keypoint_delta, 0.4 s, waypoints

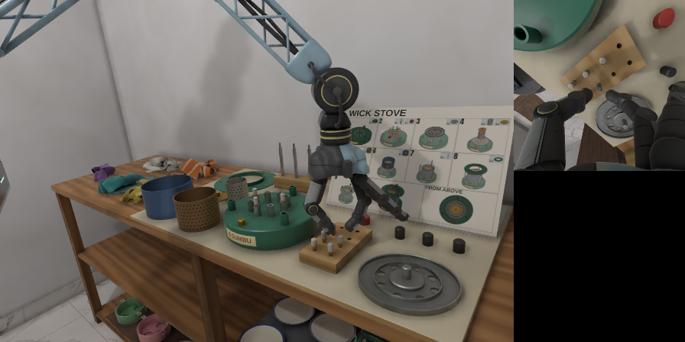R 138 327 647, -1 100 0, 99 1 12, 22, tips 0 -24 175, 30 123 158, 0 21 178, -30 123 158. Camera 419, -3 28 96, 99 12 0

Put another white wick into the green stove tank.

R501527501495501499504501500t500499500i500503497m500501500r500503497
